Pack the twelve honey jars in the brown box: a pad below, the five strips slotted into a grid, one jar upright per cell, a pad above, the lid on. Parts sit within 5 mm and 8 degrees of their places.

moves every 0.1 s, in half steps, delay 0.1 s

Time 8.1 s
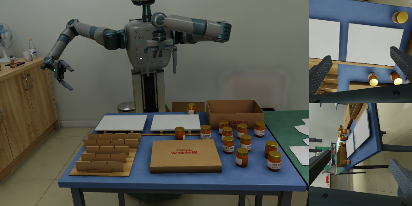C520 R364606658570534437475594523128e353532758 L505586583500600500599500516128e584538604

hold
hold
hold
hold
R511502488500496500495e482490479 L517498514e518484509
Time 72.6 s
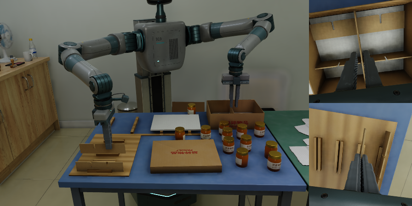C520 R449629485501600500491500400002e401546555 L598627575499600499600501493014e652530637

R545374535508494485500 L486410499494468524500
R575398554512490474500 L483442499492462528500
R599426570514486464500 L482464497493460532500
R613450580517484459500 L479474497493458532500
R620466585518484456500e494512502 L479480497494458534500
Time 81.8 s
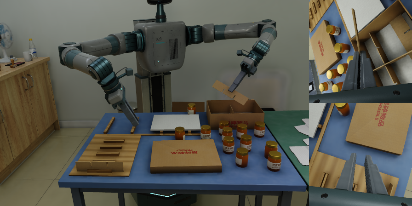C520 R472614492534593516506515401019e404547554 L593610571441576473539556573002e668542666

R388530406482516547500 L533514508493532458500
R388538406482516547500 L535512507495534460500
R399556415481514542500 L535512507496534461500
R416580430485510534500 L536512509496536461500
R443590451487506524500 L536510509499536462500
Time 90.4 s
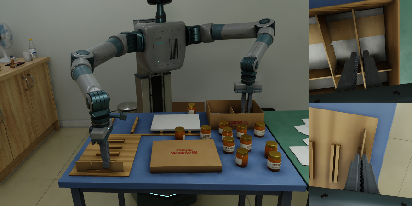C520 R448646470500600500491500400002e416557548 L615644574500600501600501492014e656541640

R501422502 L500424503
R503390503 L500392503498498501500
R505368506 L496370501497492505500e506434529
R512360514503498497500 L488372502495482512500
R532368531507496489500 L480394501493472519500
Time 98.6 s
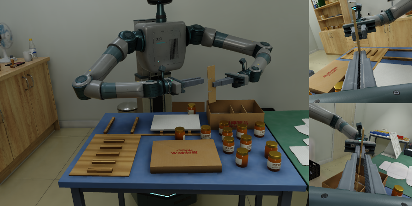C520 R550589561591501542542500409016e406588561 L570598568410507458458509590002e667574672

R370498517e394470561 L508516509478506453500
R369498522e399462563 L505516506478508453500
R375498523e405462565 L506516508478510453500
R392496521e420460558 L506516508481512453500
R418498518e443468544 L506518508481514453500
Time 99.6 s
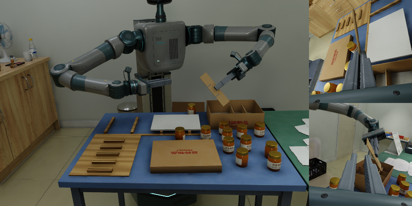C520 R515589565591500542542500409016e380578577 L573605571422550463493551585002e668547665

L508514509485524455500
L509514508486524456500
L511514509486526456500e475432458
L511514509488528458500e473430460
L511514509489528457500e471430459
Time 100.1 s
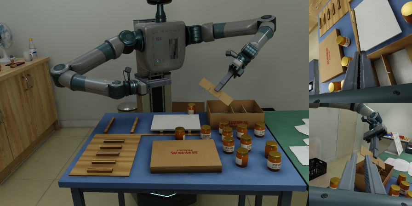C520 R515589565591500542542500409016e380578577 L574609572434569469523557578002e664533658

L511514509491530458500e468440456
L511514509491532458500
L511512509492532460500
L512512511495534460500
L512512511496534461500
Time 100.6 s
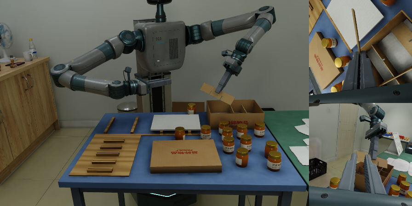C520 R515589565591500542542500409016e380578577 L576612573450583477554551566002e658522650

L513512510497534460500
L513512510499536462500
L513510510500536463500
L512510511501538465500e453464451
L512510511503538463500
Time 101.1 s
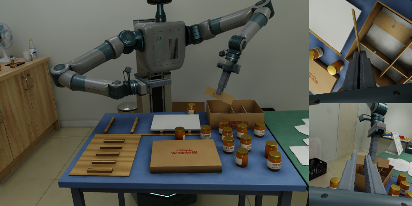C520 R515589565591500542542500409016e380578577 L579614575469594486580534549002e650514642

L512510511504540465500
L512510511507540465500
L513514510508540467500
L513518510510538468500
L513526510509532474500
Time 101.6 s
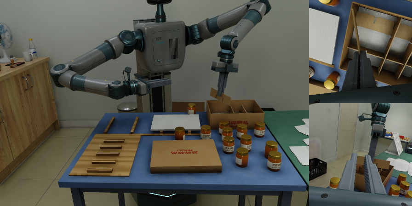C520 R515589565591500542542500409016e380578577 L581617576489599495596512526002e640509632

L508532509507524481500
L506530508504516489500e474508470
Le484506482
L503508503500504497500
hold
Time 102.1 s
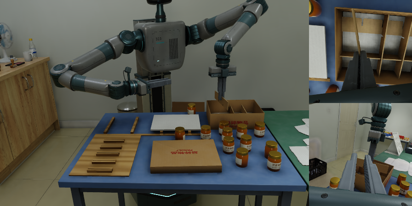C520 R515589565591500542542500409016e380578577 L582622577500600500599500512002e636509627

hold
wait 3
R503498503 L503498503
hold
hold
L501516502e512530495
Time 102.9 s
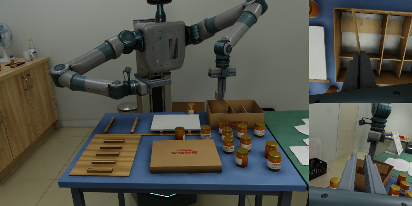C520 R515589565591500542542500409016e380578577 L583622577500600500599500512002e635509626

L501532502500502500500e519552492
L501544502501516502500
L501544502501530502500
L501544502498534501500
L500544503498530501500
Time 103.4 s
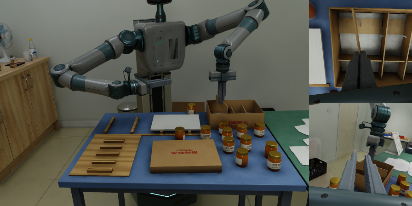C520 R516589565591500542542500409016e380578577 L583629577500600501600500503002e638519625

L500544503497520500500
L501544504500512500500
L503532503
hold
hold
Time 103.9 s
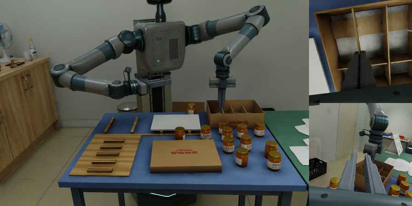C520 R515589565591500542542500409016e380578577 L583637577500600501600500491002e638524623

R501498504
L500498503
hold
L498500501
L498504501500498500500
L498508501
L501512502
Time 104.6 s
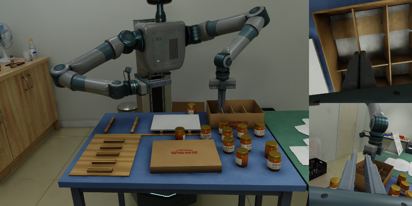C520 R516589565591500542542500409016e380578577 L583638577500600501600500491002e638525622

L501512502500498500500
L500512503
L498510504
L498510504
L500512503e503520497
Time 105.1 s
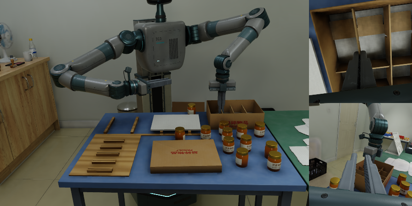C520 R516589565591500542542500409016e380578577 L583641577500600501600500492002e638526622

L501514502e507526499
L501514502e508528501
L503514503e508528501
L501512504e504522499
L503508503e506518500
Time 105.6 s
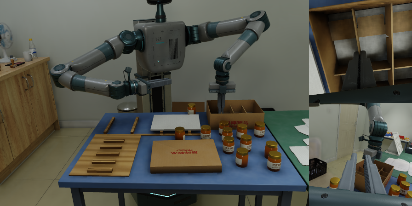C520 R516589565591500542542500409016e380578577 L583644577500600501600500493002e639531622

L501504502
hold
hold
L501498502500500500500
hold
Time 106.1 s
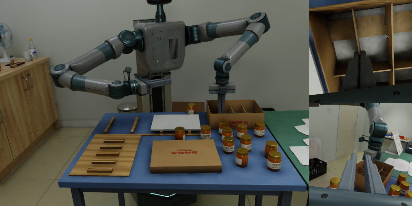C520 R516589565591500542542500409016e380578577 L583644577500600502600500493002e639532622

hold
hold
L500498503500500500516
hold
hold
hold
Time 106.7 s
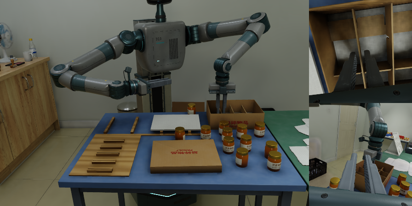C520 R516589565591500542542500409016e380578577 L583644577500600502600500493018e639532621

hold
L502500512497500500500
L504504523
L505504543
L506504563498500501500
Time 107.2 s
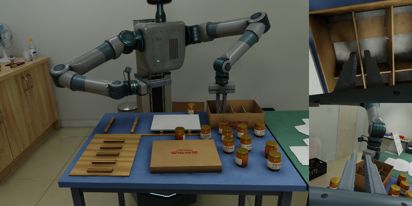C520 R515589565591500542542500409016e380578577 L583644580500600501600500493018e640532623

L507506573
L507512573
L505518559e529528525
L503524537e520542514
L501522520e516544510
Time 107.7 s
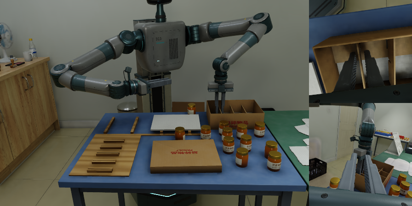C520 R515589565591500542542500409016e380578577 L584647592500600500600500493018e646535628

Le508524503
L501506504
hold
hold
hold
L501500502
